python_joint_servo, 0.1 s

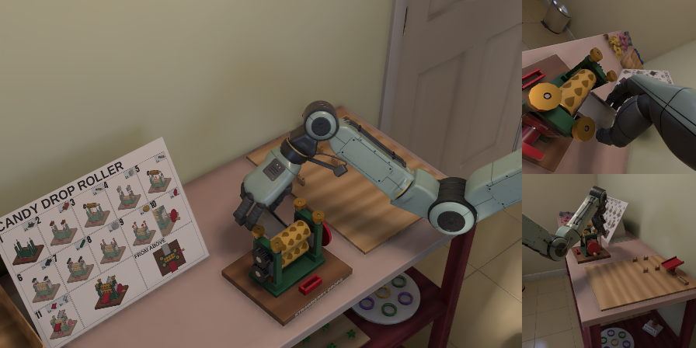R joints -26 38 88 23 -91 -58, 661 375 130, 32 -3 -95, 7 100 -1, 52, tips 20 20 149, 30 91 150, 8 91 150, -14 52 68. Torso joints 631. Base. Camera -197 1321 1358, 51 -56 -66, -74 -67 0
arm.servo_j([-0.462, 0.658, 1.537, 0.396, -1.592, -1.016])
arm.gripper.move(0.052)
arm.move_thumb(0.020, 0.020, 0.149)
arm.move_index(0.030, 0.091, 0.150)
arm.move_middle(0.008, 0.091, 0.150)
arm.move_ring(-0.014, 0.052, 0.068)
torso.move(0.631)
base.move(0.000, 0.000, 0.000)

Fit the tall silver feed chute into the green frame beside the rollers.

arm.servo_j([-0.462, 0.655, 1.532, 0.395, -1.585, -1.019])
arm.gripper.move(0.037)
arm.move_thumb(0.022, 0.048, 0.143)
arm.move_index(0.029, 0.077, 0.147)
arm.move_middle(0.008, 0.076, 0.146)
arm.move_ring(-0.014, 0.051, 0.068)
